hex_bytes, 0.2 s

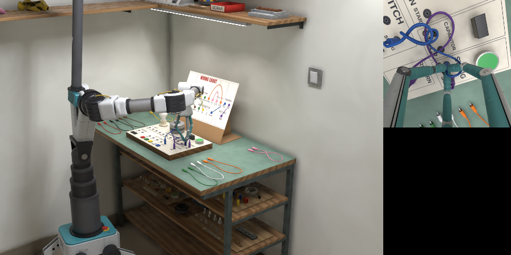R -36 1044 2697, 1 100 1, 98 -1 -21, 1, tips 0 -7 199, 5 3 199, -7 4 199. Base. Camera 1935, 0 34 94, 100 0 0

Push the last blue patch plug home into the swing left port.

7FE8087C0800800800FFF8007EE80281780F80E7DE812811800800800
